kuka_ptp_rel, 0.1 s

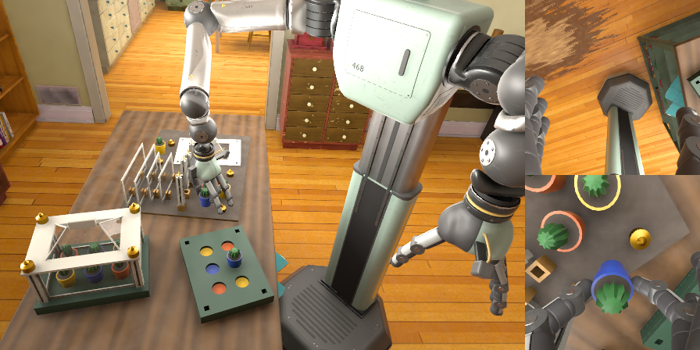R joints 81 53 -115 105 -60 -14 39, 440 -298 76, 0 0 -100, -18 98 0, 35, tips 0 -27 145, 23 82 143, 0 25 146, -23 82 143. L joints 144 61 -139 116 -81 21 -110, 447 381 378, -1 0 -100, 40 -92 0, 126, tips 0 76 145, 23 -74 147, 0 -74 147, -23 -74 147. Torso joints 925. Base. Camera 931 440 847, -56 -56 -61, -74 67 6

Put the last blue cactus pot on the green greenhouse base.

R: PTP_REL {A1 0.67, A2 -3.26, A3 0.66, A4 -1.34, A5 -1.20, A6 1.02, A7 2.25}
R: GRIP(20.5)
L: PTP_REL {A1 0.05, A2 -0.01, A3 0.03, A4 0.04, A5 -0.04, A6 0.04, A7 0.04}
